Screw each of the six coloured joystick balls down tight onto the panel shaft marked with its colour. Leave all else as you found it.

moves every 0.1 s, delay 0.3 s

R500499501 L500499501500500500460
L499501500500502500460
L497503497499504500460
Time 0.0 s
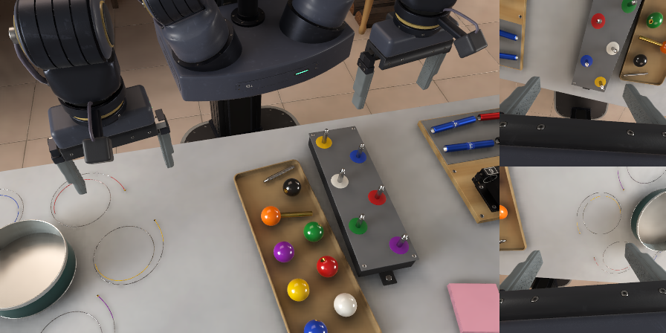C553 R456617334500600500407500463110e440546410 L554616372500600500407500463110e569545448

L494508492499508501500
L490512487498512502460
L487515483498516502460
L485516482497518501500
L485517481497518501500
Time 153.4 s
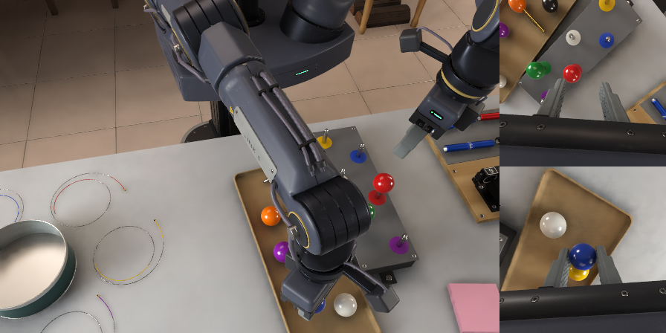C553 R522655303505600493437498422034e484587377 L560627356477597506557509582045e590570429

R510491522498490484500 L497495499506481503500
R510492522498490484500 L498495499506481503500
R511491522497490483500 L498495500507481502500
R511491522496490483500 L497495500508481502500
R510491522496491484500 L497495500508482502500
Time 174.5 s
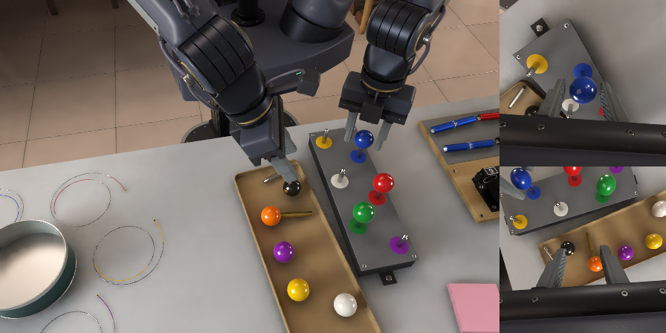C553 R515631349545589499499499400045e437552403 L551648374499600493593498464045e599569437

L500499501500444504500
L500499501500443504500
L500499501501442504500
L500499501501443504500e490493501
L500499501500443504500
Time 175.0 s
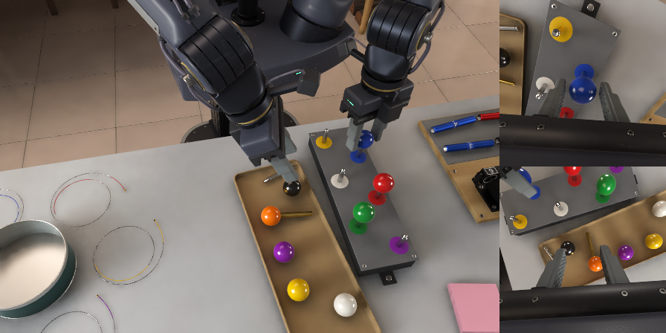C553 R515631349545589499499499400045e437552403 L551648374499600493582505557045e594563439

L500500501500443504500
L500499501500443504500
L500499501501443504500
L500499501501443504500
L500499501500444504500
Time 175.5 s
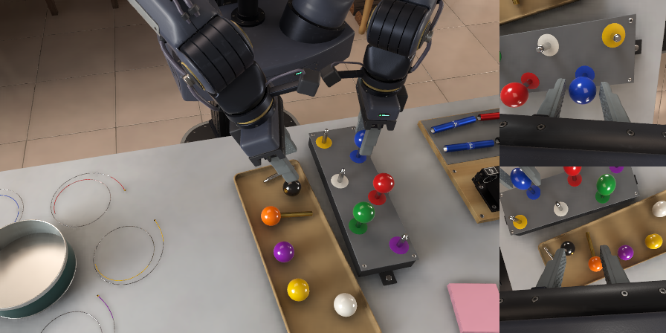C553 R515631349545589499499499400045e437552403 L551648374499600493493507600045e588558440

L500499501500442504500
L500499501501443504500
L500499501500443504500
L500500501500443504500
L500500502500443504500
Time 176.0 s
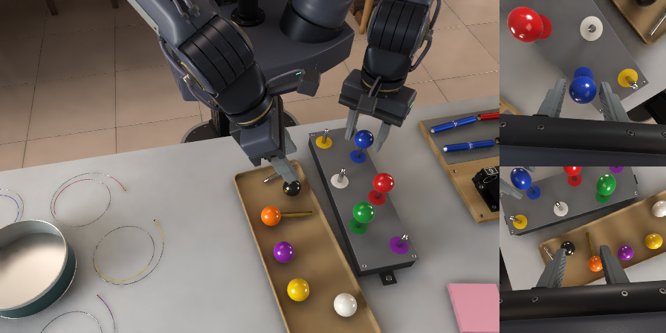C553 R515631349545589499499499400045e437552403 L551648374499600493411503546045e580553442

L500499501500443504500
L500499501501444504500e488496500
L500499501501443505500
L500500501500442504500
L500499501500444504500
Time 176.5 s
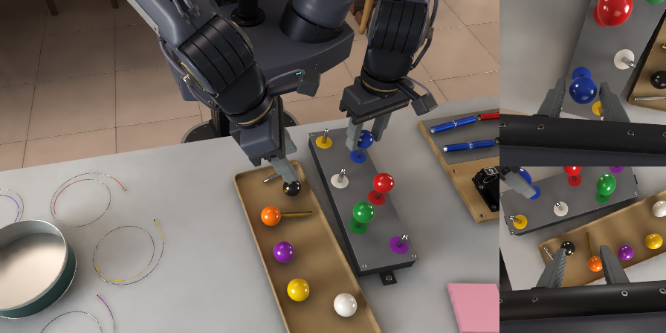C553 R515631349545589499499499400045e437552403 L551648374500600493415496448045e571549443

L500499501500443504500
L501499501500444504500
L500500501501443504500
L500500501501444504500
L500499501500443504500
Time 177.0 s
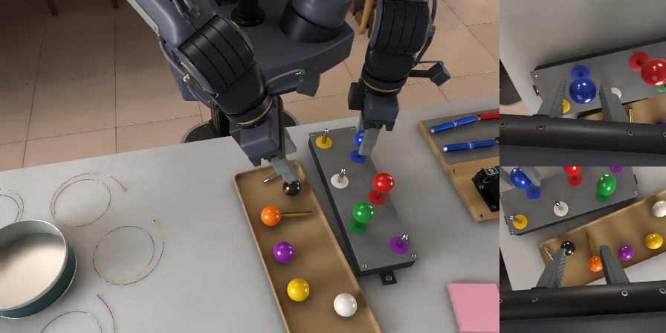C553 R515631349545589499499499400045e437552403 L551648374499600493491493401045e564547443

L500499501500446503460
L500499501500464502460
L500499501500484501460
L501499501500496501460
L501500501500499500490
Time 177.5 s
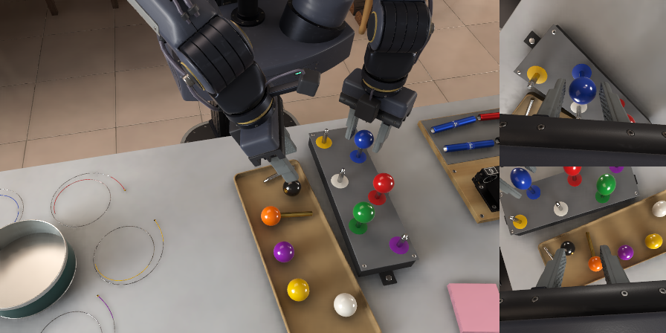C553 R515631349545589499499499400045e437552403 L551648374499600493584497446045e553546444

L501500501500500500490
L501500501500500500490
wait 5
L501500501500523498500e513501499
L501500502499546497500
L501500501499558496500
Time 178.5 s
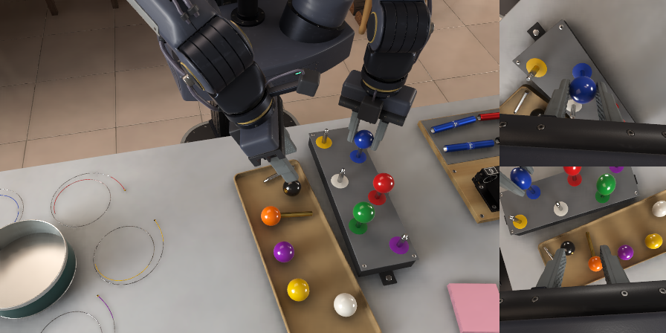C553 R515631349545589499499499400045e437552403 L551648374499600493588498452034e552546443

L501500501499558495500
L501500501498557495500
L501500501498558496500
L501500501498558496500
L501500501498559496500
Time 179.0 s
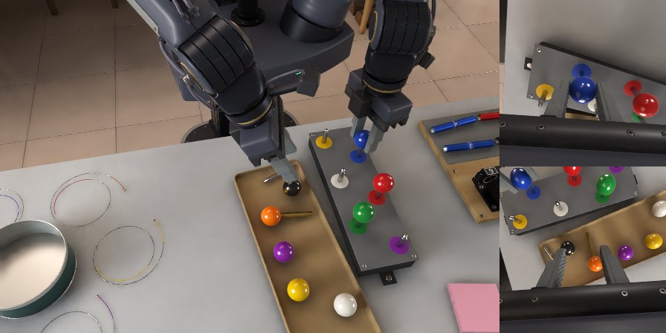C553 R515631349545589499499499400045e437552403 L550648374498600494533495406034e560546443

L501500501499557496500
L501500501499557496500
L501500501499557496500
L501500501499557495500
L501500501499558495500
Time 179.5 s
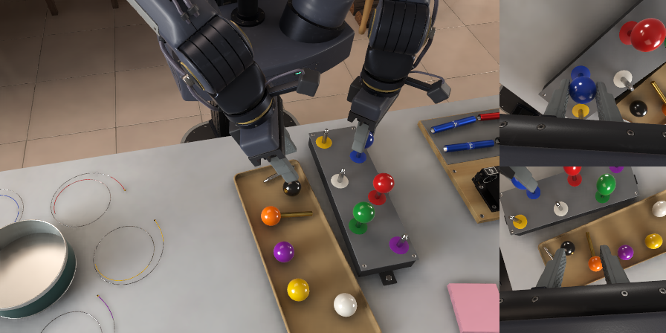C553 R515631349545589499499499400045e437552403 L551648374499600493435494424034e569548443

L501500501500558494500
L501500501500558494500
L500500501499558494500
L500500501498557495500e515510497
L500500501498558495500
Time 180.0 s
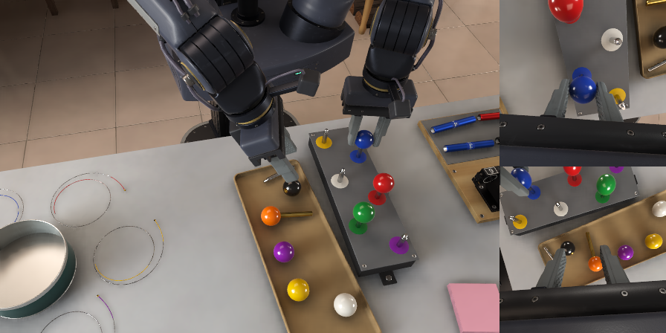C553 R515631349545589499499499400045e437552403 L551648374497600493400498506034e578551442

L500500501498559495500
L500500501498559495500
L500500501498557495500
L500500501498558496500
L500500501499558496500
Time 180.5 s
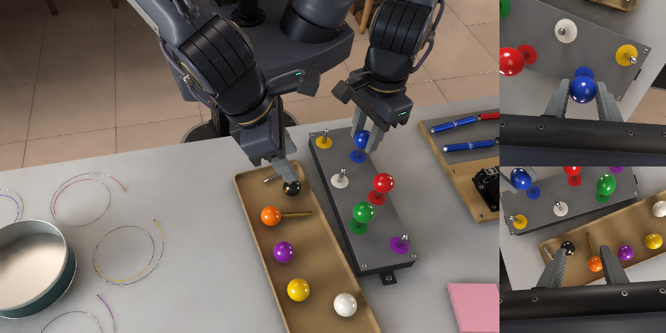C553 R515631349545589499499499400045e437552403 L551648374498600494465505593034e585556441

L500500501499557496500
L500500501499558496500
L500500501499557496500e514514495
L500500501500558495500
L500500501500557495500
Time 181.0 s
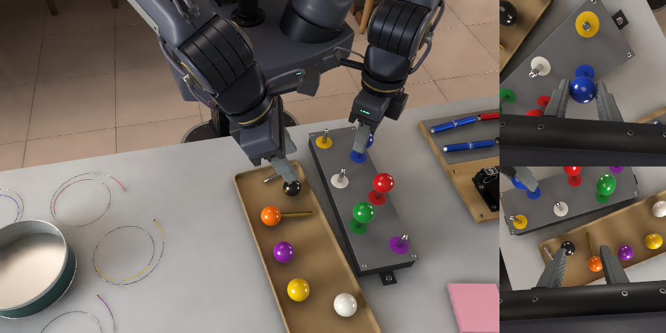C553 R515631349545589499499499400045e437552403 L551648374499600493563506578034e591561439

L500500501500557495500
L500500501499555495511
L500500501499534496500
L500500501500513498500
hold
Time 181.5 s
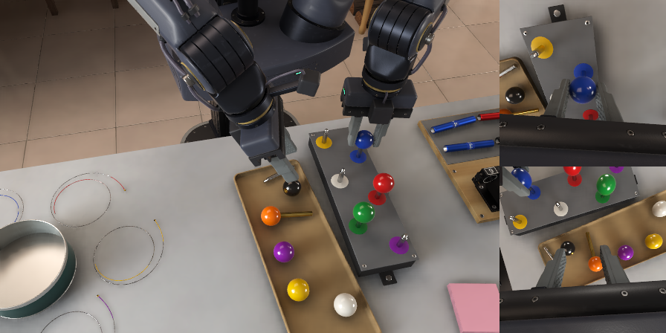C553 R515631349545589499499499400045e437552403 L551648374498600493599501486034e598568438

hold
hold
L501499501500496500500
L500499501500477501500
L500499501500456503500e494493502
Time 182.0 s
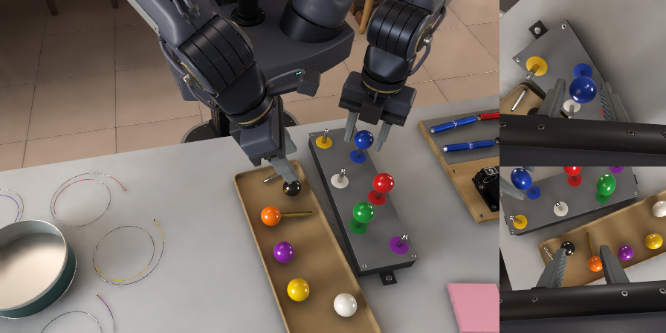C553 R515631349545589499499499400045e437552403 L551648374499600493590498456045e599569437

L500499501500445504500
L500500501500443504500
L500499501500442504500
L500499501500443504500
L500499501500442504500
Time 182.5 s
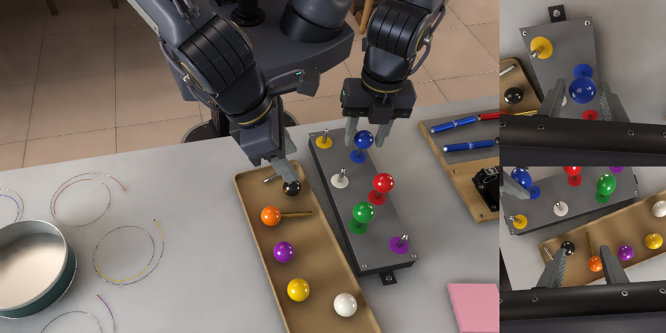C553 R515631349545589499499499400045e437552403 L551648374499600493600501497045e597566438

L500499501501442504500
L500499501501442504500e490492501
L500499501500443504500
L500500501500442504500
L500499501501443504500
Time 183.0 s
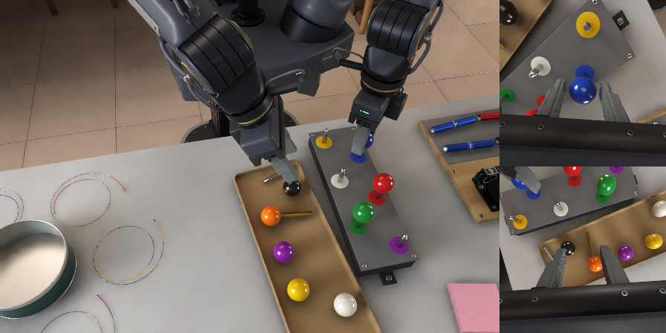C553 R515631349545589499499499400045e437552403 L551648374499600493544507590045e590560440

L500499501501442504500
L500499501500442504500
L500499501500443504500
L500499501500442504500
L500499501500443504500
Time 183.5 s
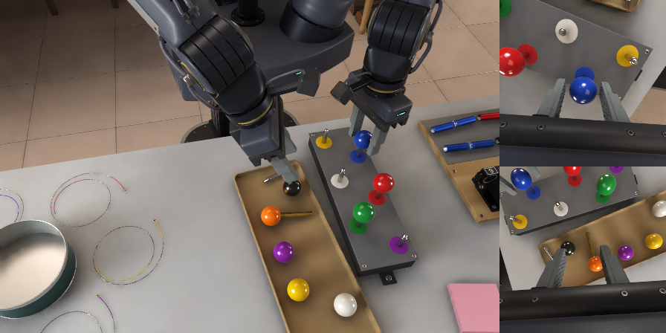C553 R515631349545589499499499400045e437552403 L551648374499600493455506589045e583555441

L500500501501442504500
L500499501501443504500
L500499501500442504500e488496500
L500499501500442504500
L501500502500443504500
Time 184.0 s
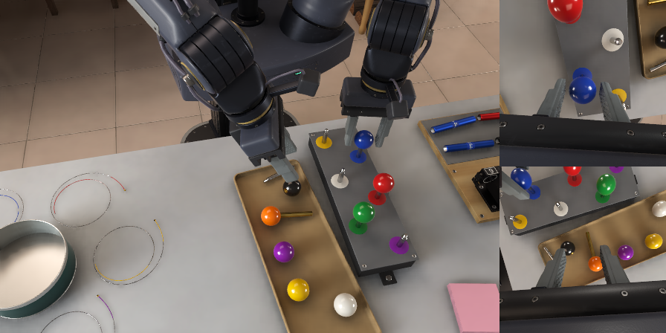C553 R515631349545589499499499400045e437552403 L551648374499600493400500507045e575551442

L500500501500442504500
L500499501500442504500
L500499501501442505500
L500499501500444504500
L501500501500443504500
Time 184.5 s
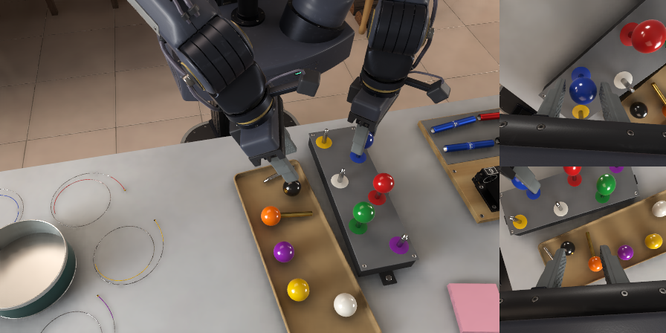C553 R515631349545589499499499400045e437552403 L551648374499600493452494412045e568548443

L500499501500442504500
L500499501500442504500
L500499501500446504460
L500500501500465503460
L501500501500484501460
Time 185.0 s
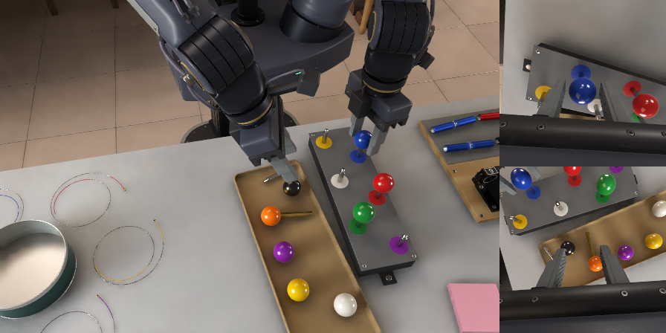C553 R515631349545589499499499400045e437552403 L551648374499600493552495415045e558546443

L500499501500496500500
hold
L500499501500500500490
L500499501500500500490
L500499501500500500490
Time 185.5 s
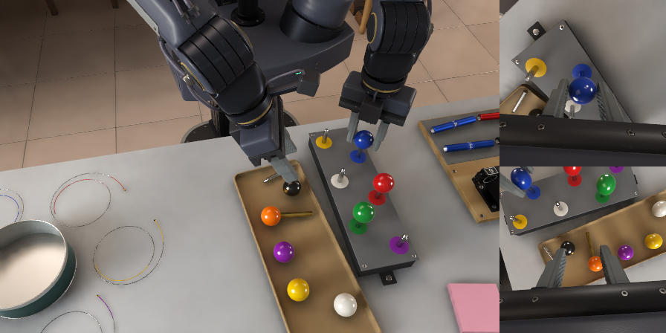C553 R515631349545589499499499400045e437552403 L551648374499600493589497454037e552546443

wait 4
R500499501501502501500 L500499501500522499500
R499499501502505501500 L500499501500544497500
R498499500504509502500 L500499501499554496500
R497499500505512503500 L500499501499555496500
R496500500506514504500 L500499501499553496500e521503499
R496500500506515504500 L500499501499554496500
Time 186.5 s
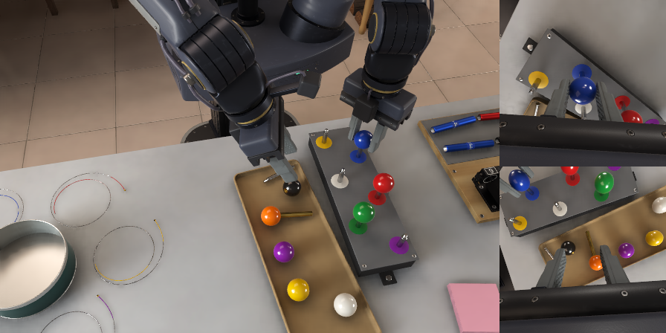C553 R515631349544590499494501400045e438551403 L551648374498600494564496423034e555546443

R496500500506516503500 L500499501498554496500
R496499500506516503500 L500499501498555497500
R496499500506516504500 L500499501499554497500
R496499499506516504500 L500499501499553496500
R496500499506516504500 L500499501499555496500
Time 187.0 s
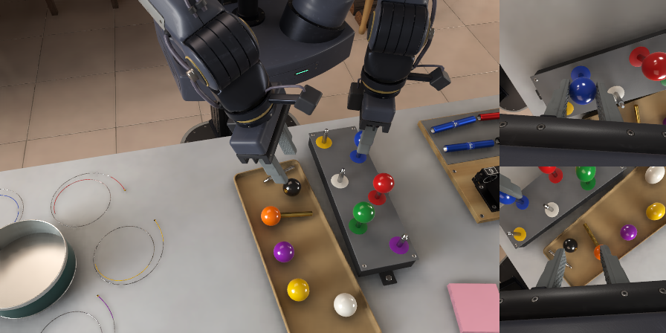C553 R513632348538592498470510405045e441550404 L551648374499600494481494402034e565547443

R496500500506516503500 L500499501500555496500
R496500500505516503500 L500499501500554496500
R496499500505516504500 L500499501500554495500
R496499500505516504500 L500499501499555495500
R495500499504517504500 L500499501499555495500
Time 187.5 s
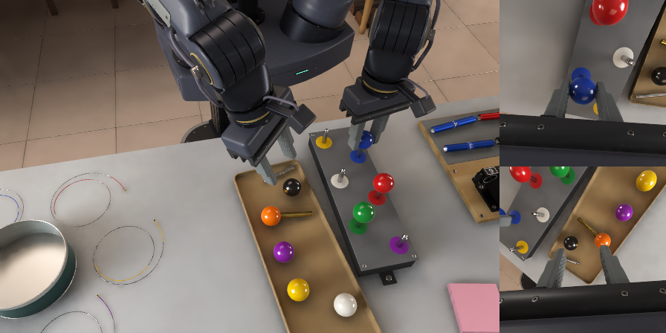C553 R511632348532595498441518421045e444549404 L551648374498600493405496470034e574550442

R495500500504517503500 L500500501499555495500
R495499500504517503500 L501500501499555495500
R496499500504517504500 L501500501499555495500
R496500500504516504500 L501500501498554495500e514510497
R496500500503516503500 L500500501498554495500
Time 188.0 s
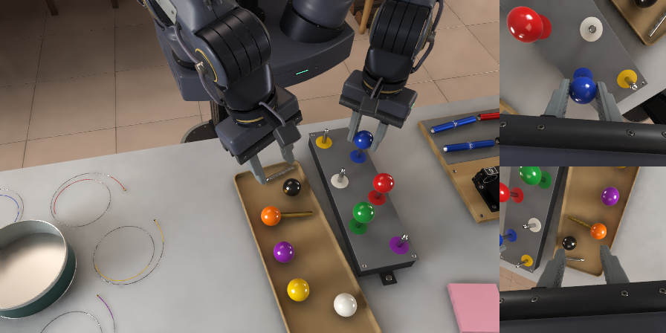C553 R508632347525597498420519444045e447547405 L551648374498600494422502562034e581553441

R496499499503517503500 L500500501498554495500
R496499499503517504500 L500500501498554496500
R496500500503516504500 L500500501499554497500
R496499500502516504500 L500500501499555497500
R495499499502517503500 L500500501499554496500
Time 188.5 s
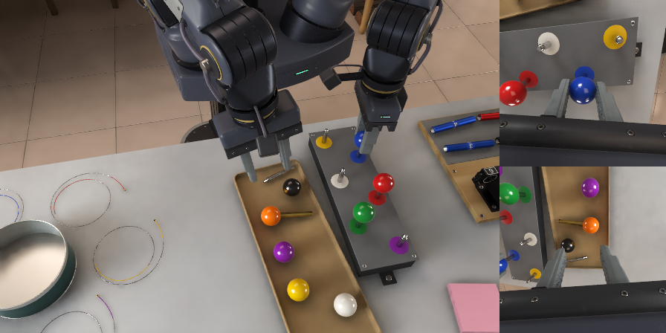C553 R506632346519598498406517469045e450547406 L551648374499600494499506600034e587558440

R496499499502517503500 L500500501499554496500
R495500500502517504500 L500500501500555496500e513514496
R496499500501516504500 L500500501500554496500
R496499500501515503500 L500500501500555495500
R497499500500511502500 L500500501499554495500
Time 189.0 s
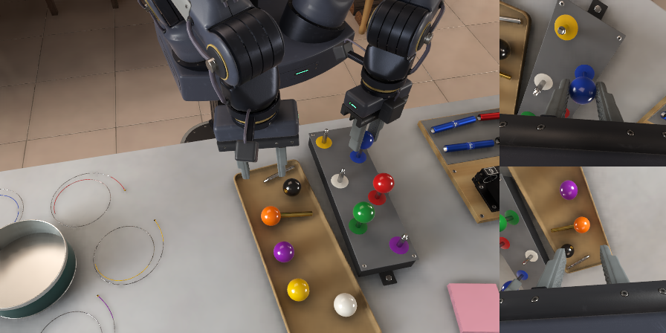C553 R504632345511599498401511503045e453546406 L551648374498600492587505548034e594563439

R498500501500507501500 L500500501499551495511
L500500501499532497500
R500499501500501500500 L500500501500513498500
hold
L500499501500496500500
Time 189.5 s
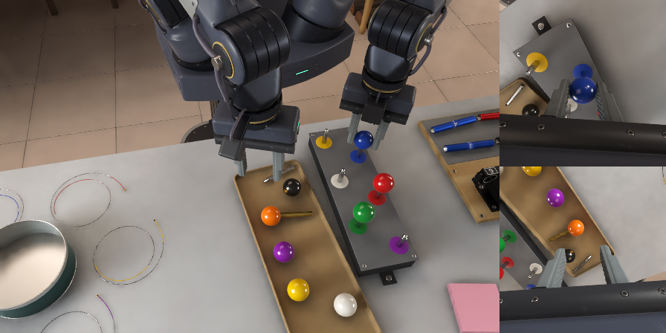C553 R502632345506600497403507523045e455546406 L551648374498600493591499458034e599569437

L500499501500477501500
L500499501500456503500e494493501
L500499500500445504500
L500499501500442504500
L500499501500443504500
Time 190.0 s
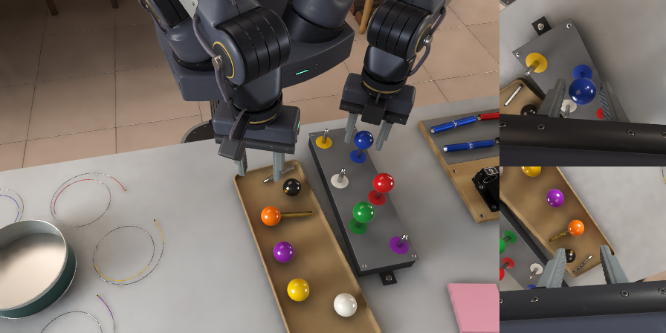C553 R502632345506600497403507523045e456546406 L551648374499600493596499474045e599569437

L500499501501441504500
L500500501501442504500
L500499501501444504500
L500499501500442504500e489491502
L500499501500443504500
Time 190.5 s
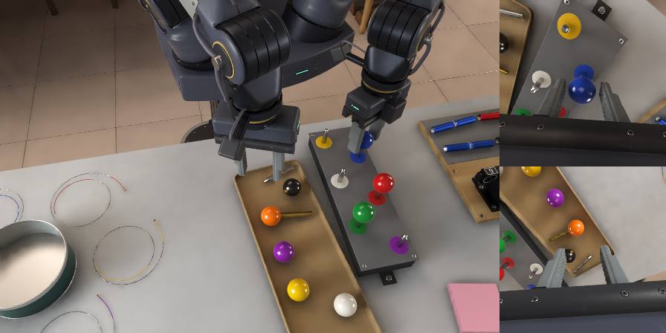C553 R502632345506600497403507523045e456546406 L551648374499600493572506569045e593563439

L500499501500442504500
L500499501501443504500
L500499501501443504500
L500499501501442504500
L500499501500443504500
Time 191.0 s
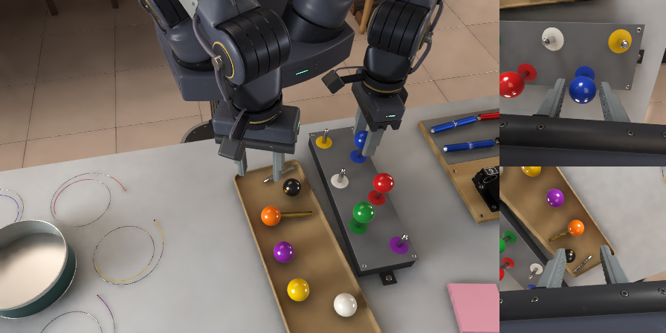C553 R502632345506600497403507523045e456546406 L551648374499600493477507597045e587557440

L500499501500442504500
L500499501501442504500
L500500501501443504500e488496499
L500500500500443504500
L500499501500443504500
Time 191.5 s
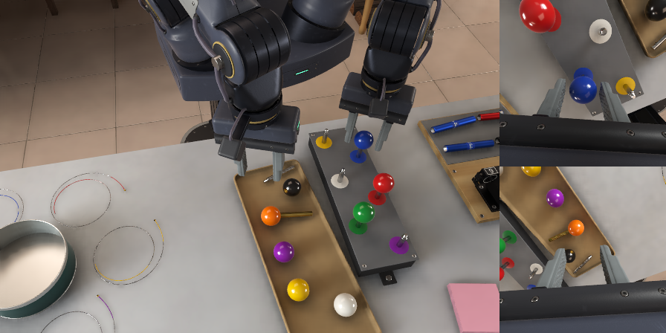C553 R502632345506600497403507523045e456546406 L551648374499600493404501529045e579552442

L500499501500442504500
L500499501501444504500
L500499501501444504500
L500499501500442504500
L500500501500443504500
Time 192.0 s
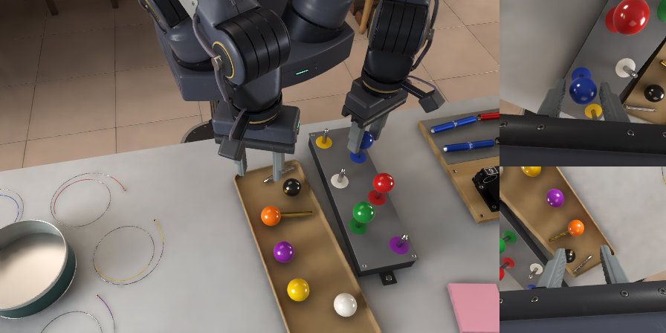C553 R502632345506600497403507523045e456546406 L551648374499600493427495432045e571549442

L500500501500442504500
L500499501500443504500
L500499501500447504460
L500499501500464503460e492500499
L500499501500484501460
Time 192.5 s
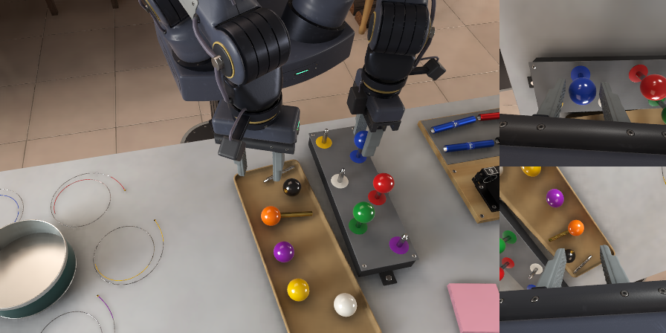C553 R502632345506600497403507523045e456546406 L551648374499600493521493402045e562547443

hold
hold
L500500501500500500465
hold
hold
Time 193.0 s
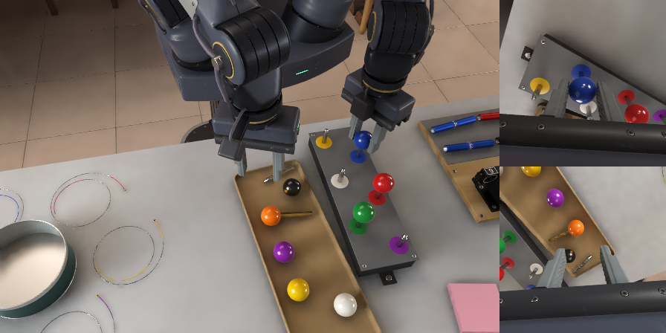C553 R502632345506600497403507523045e456546406 L551648374499600493561495421034e558546443

hold
R499500501500502501500 L500500501500523498500
R498499500500503501500 L500500501500547497500
R497499500500506501500 L500500501500558496500
R496499500500508501500 L500500501499557496500
R496499500500511502500 L500500501499557496500
R495499499501513503500 L500500501499559496500
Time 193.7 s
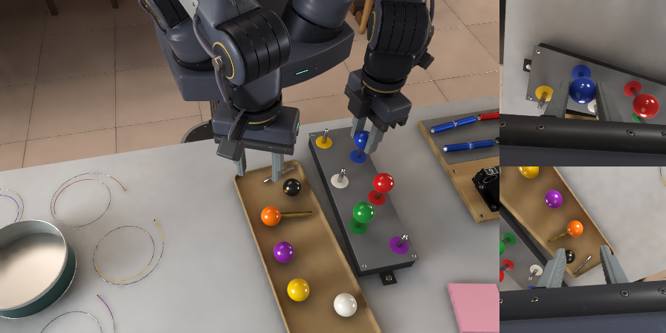C553 R502632345505600497403506525045e456546406 L551648374499600494533494406034e561547443

R494499499500513503500 L500500501499557496500
R494499498500513503500 L500500501499558496500
R494499499500513503500 L500500501499558496500
R494500499500514503500 L500500501500558495500
R494499499499513502500 L500500501500557495500
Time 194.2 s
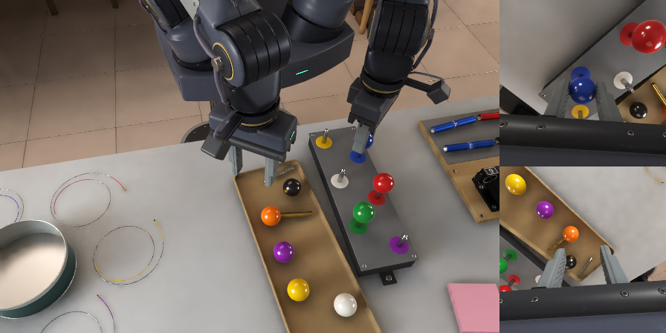C553 R499632344501600497410502544045e458546407 L551648374499600493436494423034e569548442

R494499499499513502500 L500500501500557495500e517509496
R494499499499513503500 L500500501499558495500
R494499499499513503500 L501500501499558495500
R494499499499513503500 L501500501499558494500
R494499499499513502500 L501500501498557494500
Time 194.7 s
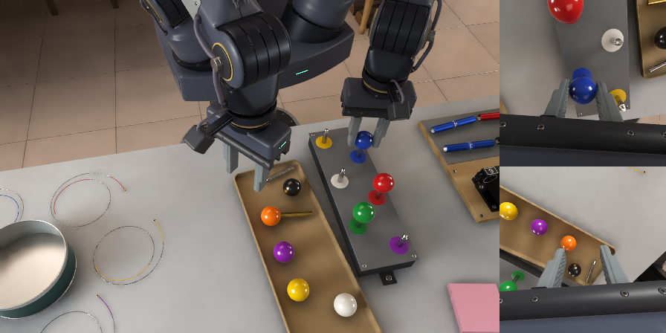C553 R496632343496600497423499564045e459545407 L551648374498600493401499517034e578552442

R494499499498513502500 L500500501498557495500
R494499499498514503500 L500500501498557495500
R494499499498513503500 L500500501498557495500
R494499499498513503500 L500500501498557496500
R493499499498513502500 L500500501499559496500e516513497
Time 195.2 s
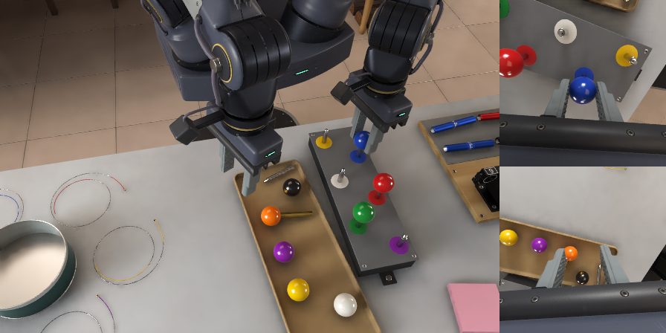C553 R494632342491600497439497579045e462545407 L551648374498600494455505589034e585556440

R494499499498513502500 L500500501499558496500
R494499499498513503500 L500500501499556496500
R495499499498513503500 L500500501500557496500
R495500499498511502500 L500500501500557496500
R495500499498510502500 L500500501500558495500
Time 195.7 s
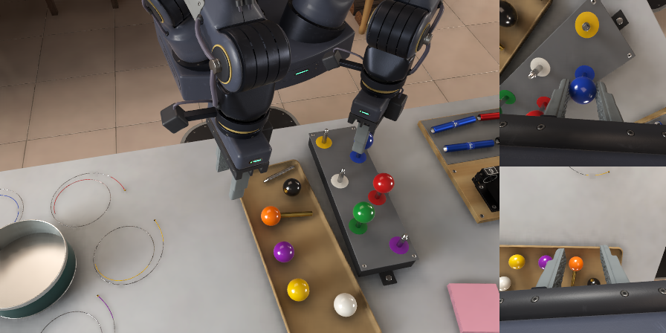C553 R490632341485599497462497592045e464545407 L551648374499600493563506578034e592562439

R496499500499507502500 L500500501499557495500
R497499500499505501500 L500500501499555495511e510515495
L500500501499534496500
L500500501500513498500
L500500501500502499500
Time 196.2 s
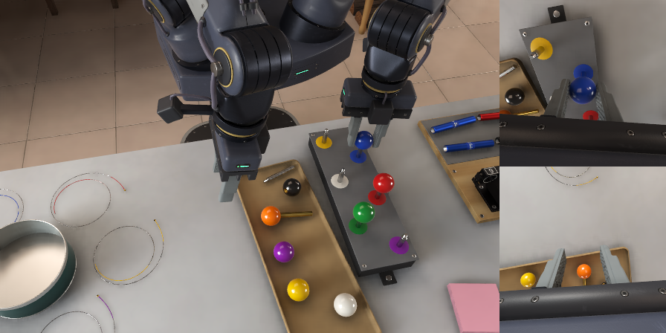C553 R487632340480598498480499598045e466546407 L551648374498600493599501485034e598568438

L500499501500496500500
L500499501500477501500
L500499501500456503500
R500499501 L499499501500444504500
L500499500500442504500
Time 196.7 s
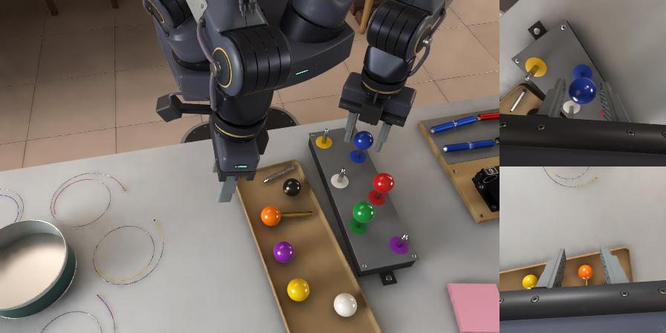C553 R487632340480598497482499598045e466546407 L551649374499600493591498458045e600570437

L500499500501443504500
L500499501501443504500e490491501
L500499501500442504500
L500499501500443504500
L500499501500442504500
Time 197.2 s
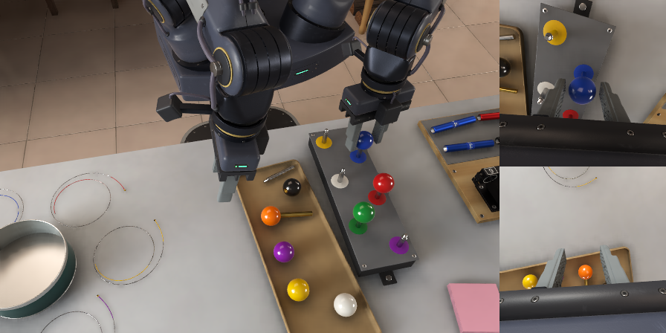C553 R487632340480598497482499598045e466546407 L551648374499600493588504546045e594564438

L500500501501443504500
L500499501501444504500
L500499501501443504500
L500499501500442504500
L500499501500442504500e488494501
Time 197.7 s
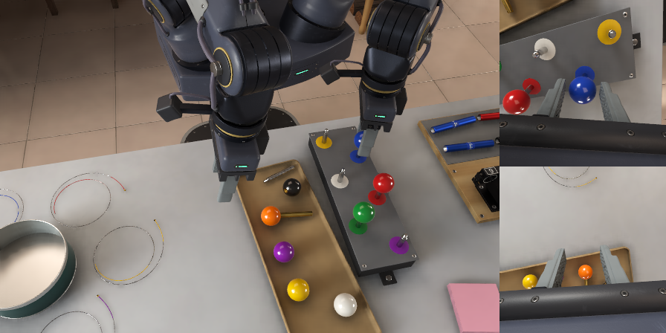C553 R487632340480598497482499598045e466546407 L551649374499600493504507600045e588558440

L499499501500443504500
L500500501501443504500
L500499501501443504500
L500499501501442504500
L500499501500442504500
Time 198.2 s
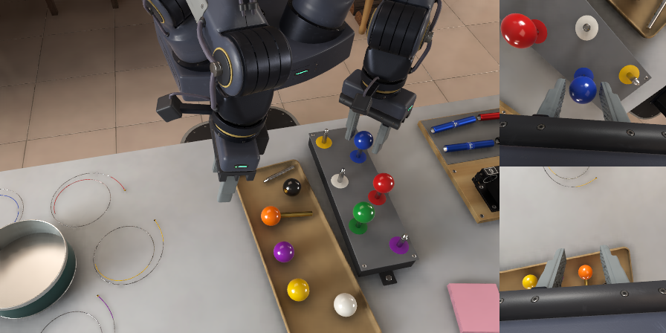C553 R487632340480598497482499598045e466546407 L551649374499600493416503554045e581554441

L500499501500442504500
L500499501500443504500
L500499500500443504500
L500500501501443504500
L500500501501442504500e486497499
